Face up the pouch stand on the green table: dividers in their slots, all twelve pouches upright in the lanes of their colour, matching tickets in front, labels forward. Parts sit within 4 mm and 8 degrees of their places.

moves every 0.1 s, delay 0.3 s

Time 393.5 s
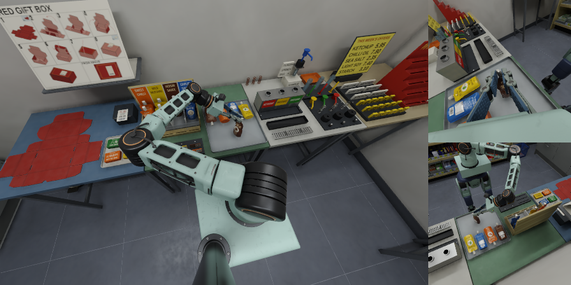C560 R537651377583555490489499401014e447595303

R502499501502511509500
R501499500502512509500
R501500501503512510500
R501500501504511510500
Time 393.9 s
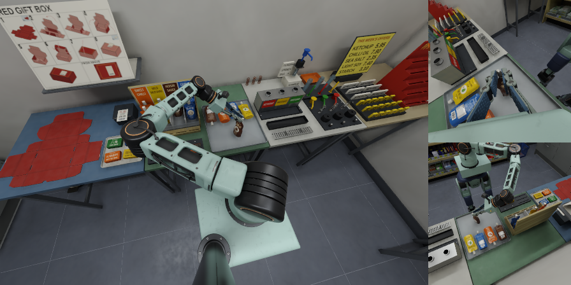C560 R537650377577562484479500402014e449590309

R502499500505511511500
R501499500506511511500
R501500500506511511503
R501500500506511511500
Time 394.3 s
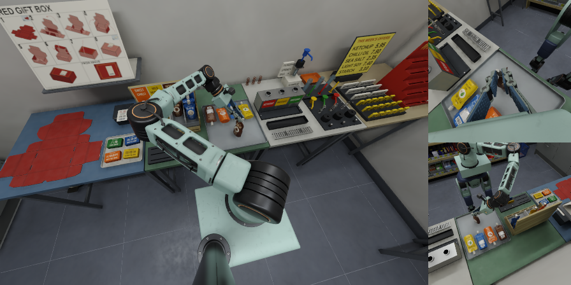C560 R538650377563573474462500408014e454583318

R502500500507511511500
R501500499508511511500
R501500499508511511500
R501501499509509511500
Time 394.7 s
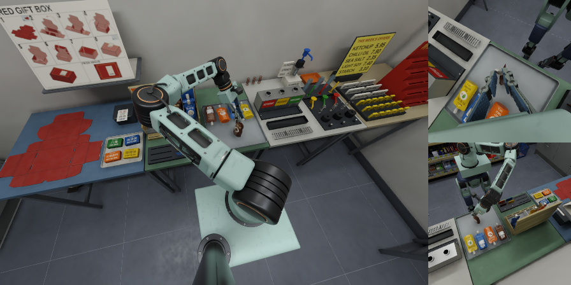C560 R538650377544585472446500416017e459574324

R501502500510509511503
R501501499510508510500
R501501499510508510500
R501501499510508510500
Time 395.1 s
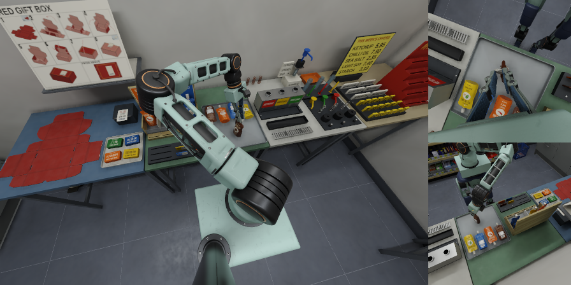C560 R538650377525594478433500425017e464564327

R501501499510508509500
R500501500508507507500
R500500500505504505500
hold
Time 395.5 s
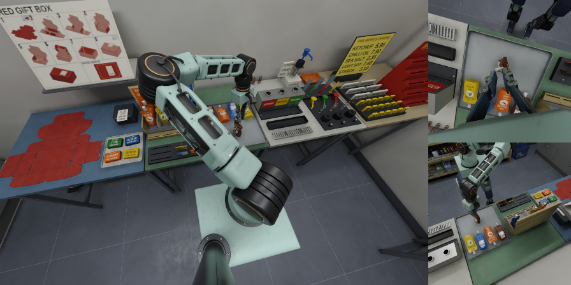C560 R539651377508599491424500435017e469555328

hold
hold
hold
hold
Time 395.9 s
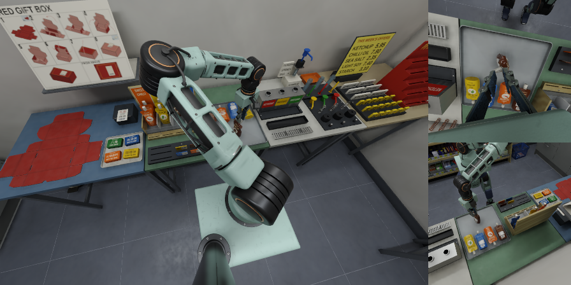C560 R539651377499600500420500440020e472551329

hold
hold
R499501498501500498506
R497501497503500496516
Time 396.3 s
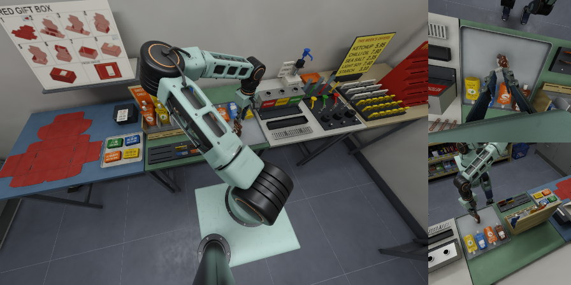C560 R539651377500600500420500440020e472551329

R495501496505500495500
R495501496505500494516
R496501495505500493500
R495501496506500492500
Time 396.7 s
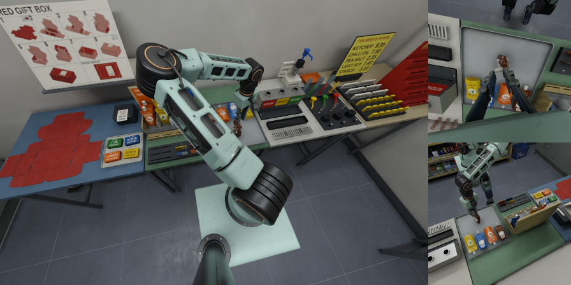C560 R538652376503600502420503440028e469551326

R496503496508500490500
R497504497509500488500
R498505498510500486500
R498504499510500487505
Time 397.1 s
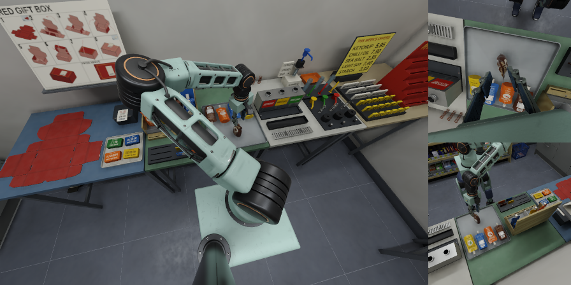C560 R536652374513599510421517441043e461553317

R500503499506500492500
R502503500502500497509e494511494
R504503502498500502500
R503502502496500505500
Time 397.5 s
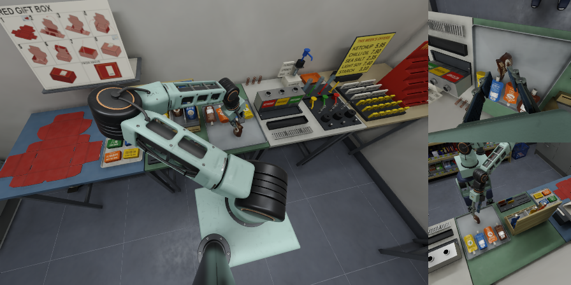C560 R536654373532592524427540445044e450560302

R504504503493500509500
R503505503491500511500
R503506503491500513500
R503507502491500513500
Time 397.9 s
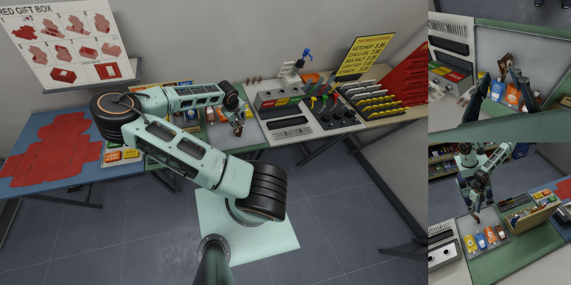C560 R537655373531592523426539444053e450562304

R503508501491500512500
R502509501492500510500
R501508501494500508500
R501506501496500506500
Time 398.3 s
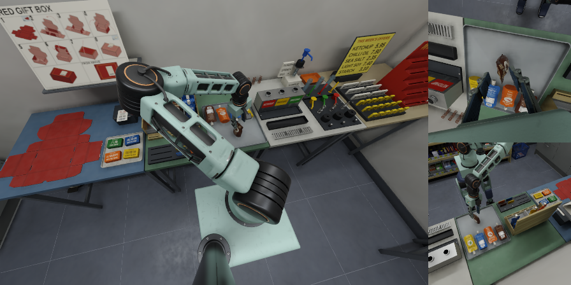C560 R538658374513599510421517441053e462556320

R500504500498500504500
hold
hold
hold
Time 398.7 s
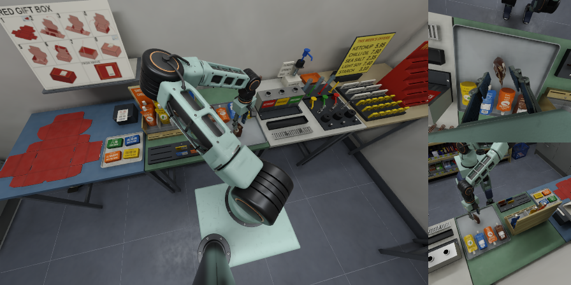C560 R538661375500600500420501440053e471555330

hold
R500494500500500500503
R500488500500499499508
R501483501500496499500e496495494
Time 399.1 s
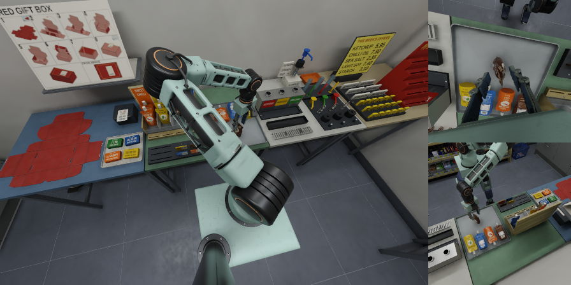C560 R538662375499600500420499440053e472555331

R501479501500490498507
R500484501500479495500
R499492500500468493510
R499496500501461492500
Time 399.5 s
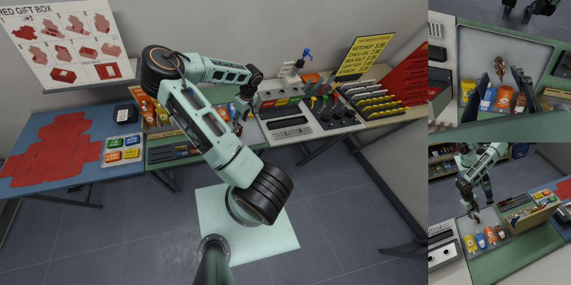C560 R539656375500600500423500436062e471553329

R500498499501459491510e489492482
R500499499501459490500
R498500500501460489505
R498503499501463485500e482500475
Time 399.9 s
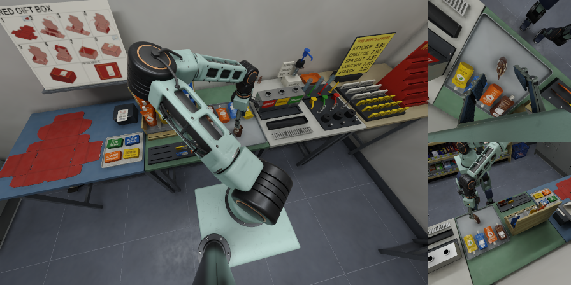C560 R538652375510599504464507407078e468549323

R497506497502465480500
R496508497503469477500
R497511498504474475500
R497519498508482473500e464543457
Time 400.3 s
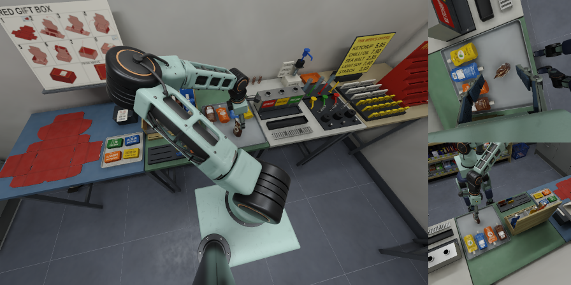C560 R538653374524596515524509403087e462546314

R497525498513489472500e463564452
R499527498514495476500e472570458
R501527500513499483500e483572465
R502526502508500491500e491553480
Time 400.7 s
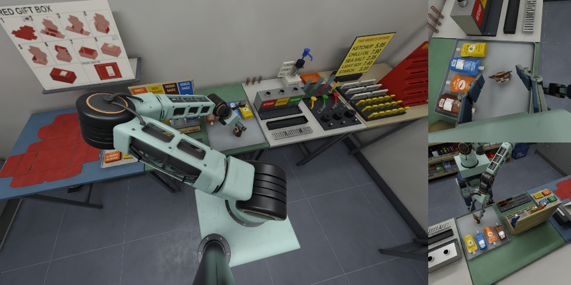C560 R537659374550579536558500418087e449557297

R502522502503500497500e500527499
R502516502e501510506
R501511501499500500460e501504506
R500505500499500500460e501501504
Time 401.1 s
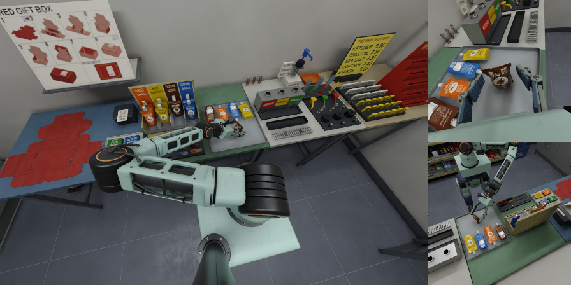C560 R538670374565559548560499420087e441586283

R500501500500500500460
hold
hold
hold
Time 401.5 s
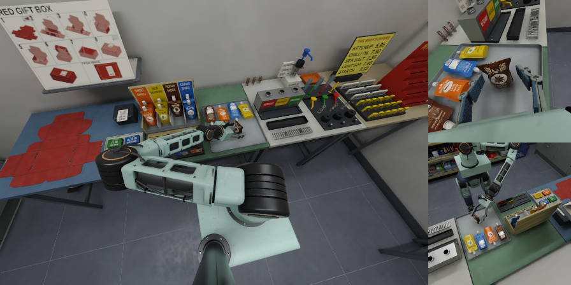C560 R538674374565559548560499420087e441590284

R500500500500500501462
hold
R500500500500500500500
hold
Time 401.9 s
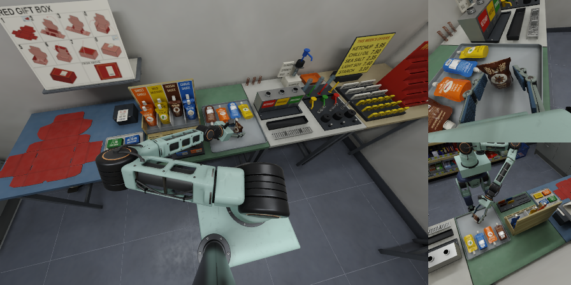C560 R538674374565558548560499420066e441590284

R499499500
R500495500
R500490500e500497497
R500483500499500500500e498494493
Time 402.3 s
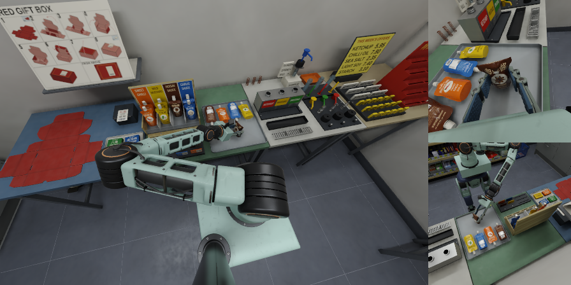C560 R538674374565559548560499420046e441588285

R501478498498499501500e498493491
R503481497496496503500e499491495
R504488498494493505500
R504491499492492506500
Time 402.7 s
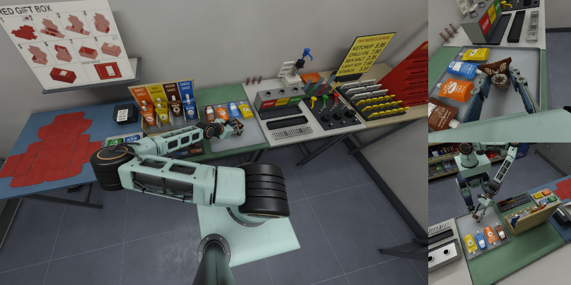C560 R538668374565560548560498420046e441586284

R506491498489489508500
R509491497485485512500
R509491497483482514500
R510491497482482515500
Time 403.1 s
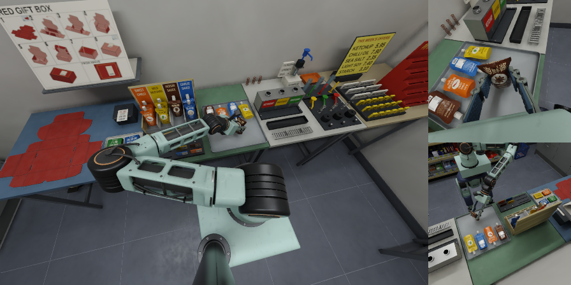C560 R539663373554570547569496427046e440586283

R510493498481482513500e531473567
R510495500480482511500e534479560
R511496502479481508500
R512498504478481506500
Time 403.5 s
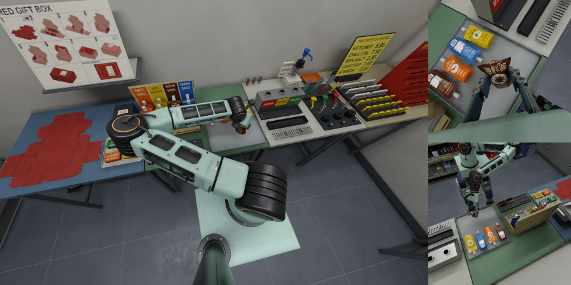C560 R543659372525589537586497449046e447581304

R512499504478482505500
R512499504478482505500
R511499505478483505500e532507530
R509500505478484504500
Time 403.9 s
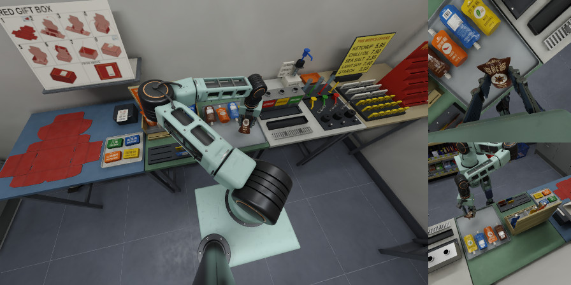C560 R548658373506599510597496477046e462574328

R506504504478486502500
R503507503477490500500
R501508502477493498500
R500509502477494497500
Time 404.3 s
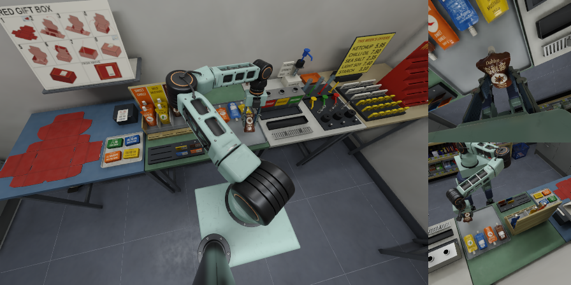C560 R552658375501597477600499503046e477576342

R499509502477494497500
R499509503477494497500e532525514
R499507503482495498500e529519511
R500504502488496499500e521513506
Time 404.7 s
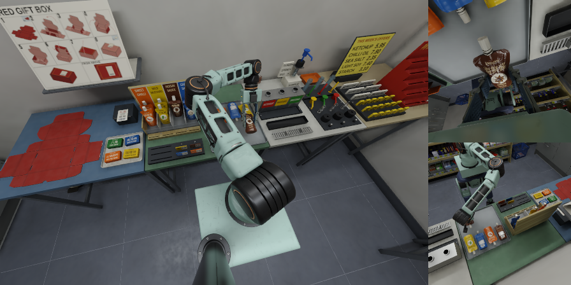C560 R553662376508582444599500514046e488586349

R500502501493498499500
hold
R499500500
hold
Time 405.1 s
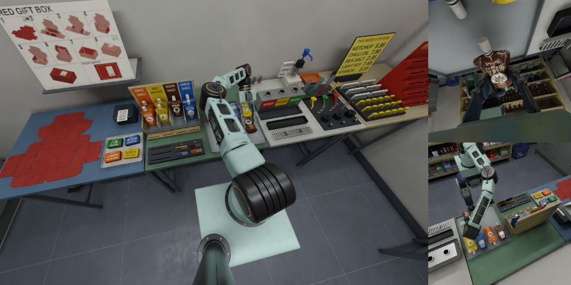C560 R552665377516565426598501521046e500595354

hold
hold
hold
R500503500501500501500
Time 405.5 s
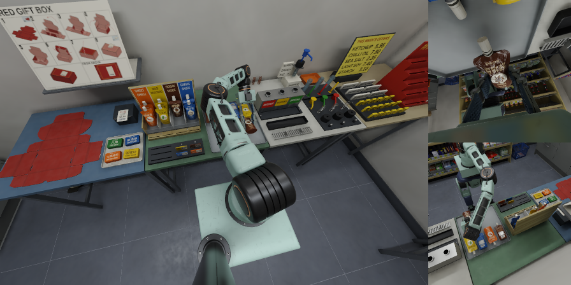C560 R552665377516565425598501521046e502596354

R501507500503500501500
R501511499505500501500
R501515498507500501500
R501516498508500501500
R501515497507500501500
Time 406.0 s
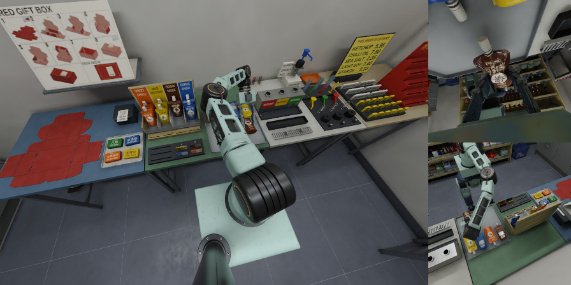C560 R552667377515566427598501521046e501596354

R500513496505500501500
R501512495505500501500
R501510495504500501500
R501509494
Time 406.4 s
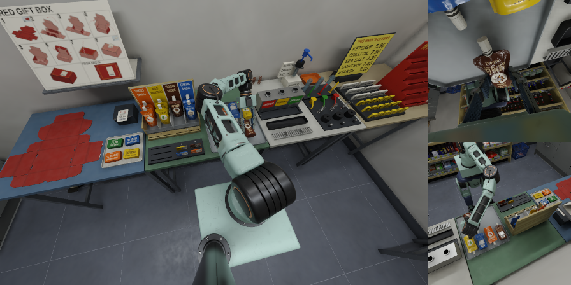C560 R553674376514574434598501521046e496595352

R502508493501500500500
R501508493501500500506
R501506495501500500500
R501504497501500500514
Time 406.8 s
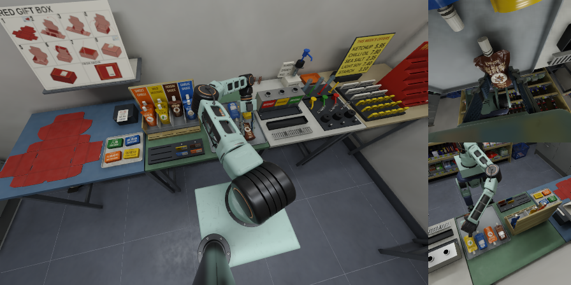C560 R553678373512578438598501521046e493595351

R500502499500500500500
hold
hold
R501500500500500500504
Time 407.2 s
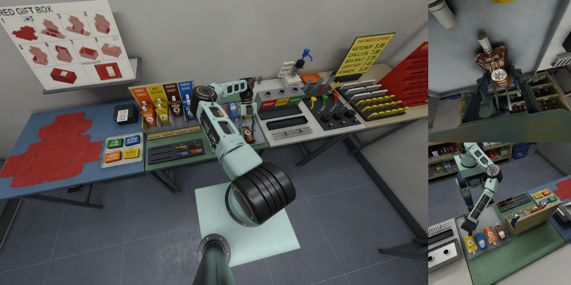C560 R554681371512579440598501520058e492596350

hold
R500500500500500500514
hold
hold
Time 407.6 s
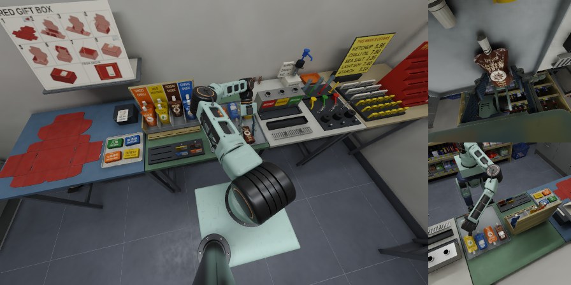C560 R554681371512578439598501521065e492596350

hold
R500499500
R500495501502500500500
R499489503505500501500
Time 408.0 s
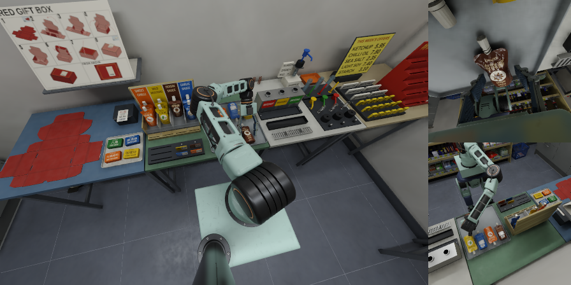C560 R554681371512578439598501521080e492596350

R498482508510500502500e488481496
R497478515515500503503e486474495
R494477524520500505500e488467494
R493478530522500505500e490465493
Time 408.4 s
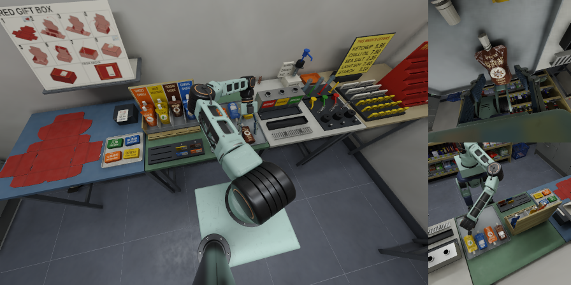C560 R554678372511582444598501521080e490593350

R495484525517500503500e493474494
R496490518512500502500e494485495
R498496510507500501500
R500498504503500501500
